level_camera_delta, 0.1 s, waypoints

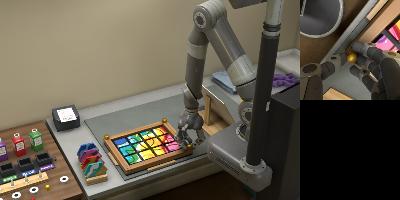R 173 1294 1717, 1 100 0, -89 0 45, 19, tips 0 -18 175, 30 12 176, 0 24 179, -30 11 175. Base. Camera 1363, 0 52 85, 100 1 0

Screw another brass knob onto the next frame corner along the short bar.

R497501499500557501485t500508497i500501500m500483494r500501500 B500500501
